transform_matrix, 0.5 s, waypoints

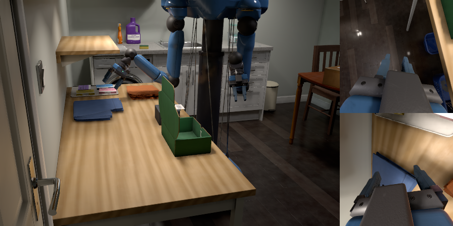R 273 -580 109, 35 -50 -79, -70 42 -58, 93. L 454 209 133, 54 19 -82, 14 -98 -14, 35. Base. Camera 2074 179 626, -92 -19 -34, -21 98 1
right matrix: -0.617 -0.703 0.354 0.273 -0.761 0.418 -0.496 -0.580 0.200 -0.575 -0.793 0.109; gripper: 0.093
left matrix: 0.832 0.135 0.538 0.454 0.034 -0.980 0.194 0.209 0.553 -0.143 -0.821 0.133; gripper: 0.035
base: 0.000 0.000 0.000

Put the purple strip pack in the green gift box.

right matrix: 0.036 -0.996 0.085 0.225 -0.841 -0.076 -0.535 -0.682 0.540 -0.052 -0.840 0.078
left matrix: 0.832 0.135 0.538 0.454 0.034 -0.980 0.195 0.209 0.553 -0.144 -0.820 0.133
